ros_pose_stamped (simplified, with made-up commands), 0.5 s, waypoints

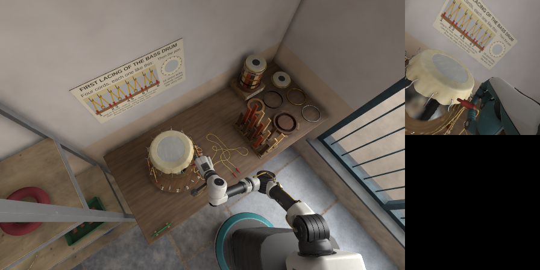R 407 -522 335, 13 -35 -93, 34 -86 37, 3, tips 17 33 107, 18 57 108, 7 45 64, -10 43 56, -22 42 51. Base. Camera 437 -241 1405, -6 -38 -92, -100 7 3
pose: {position: {x: 0.4067, y: -0.5220, z: 0.3353}, orientation: {x: 0.965, y: 0.184, z: 0.034, w: 0.186}}
gripper: {position: 0.0026}
thumb: {thumb_x: 0.0172, thumb_y: 0.0333, thumb_z: 0.1068}
index: {index_x: 0.0184, index_y: 0.0572, index_z: 0.1080}
middle: {middle_x: 0.0066, middle_y: 0.0446, middle_z: 0.0636}
ring: {ring_x: -0.0100, ring_y: 0.0427, ring_z: 0.0560}
little: {little_x: -0.0217, little_y: 0.0420, little_z: 0.0514}
base: {forward: 0.0000, left: 0.0000, turn_left: 0.000}

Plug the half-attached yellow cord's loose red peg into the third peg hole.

pose: {position: {x: 0.4675, y: -0.5489, z: 0.3294}, orientation: {x: 0.964, y: 0.184, z: 0.035, w: 0.187}}
gripper: {position: 0.0006}
thumb: {thumb_x: 0.0182, thumb_y: 0.0426, thumb_z: 0.1025}
index: {index_x: 0.0204, index_y: 0.0482, index_z: 0.1030}
middle: {middle_x: 0.0066, middle_y: 0.0446, middle_z: 0.0626}
ring: {ring_x: -0.0101, ring_y: 0.0429, ring_z: 0.0558}
little: {little_x: -0.0219, little_y: 0.0419, little_z: 0.0517}
base: {forward: 0.0001, left: 0.0000, turn_left: 0.000}
